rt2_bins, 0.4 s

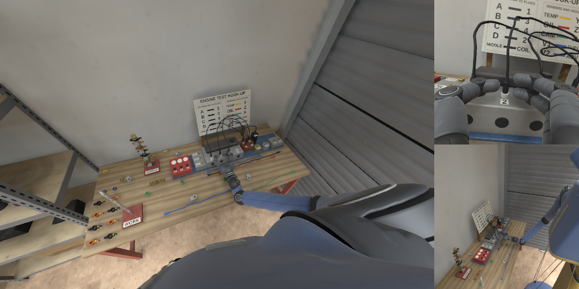R 764 -281 122, 100 0 2, 0 -100 8, 23, tips 0 -24 158, 15 22 160, -15 22 160. Base. Camera 129 -32 1011, 62 -21 -75, -33 -94 0

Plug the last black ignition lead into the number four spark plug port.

0 114 67 135 143 163 129 217 128 128 128 128 128 128 128 128 128 128 128 128
